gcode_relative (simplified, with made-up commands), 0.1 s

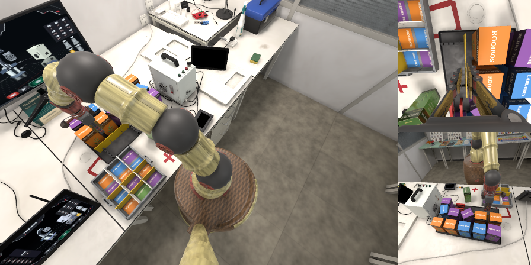R 697 79 163, 0 0 -100, 100 -10 0, 13. Base. Camera 12 139 955, 23 -38 -89, -85 -53 1

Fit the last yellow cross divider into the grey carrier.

G91 G1 X-2.6 Y-11.9 Z-5.7 A-0.4 B-1.3 C0.0 S13.0
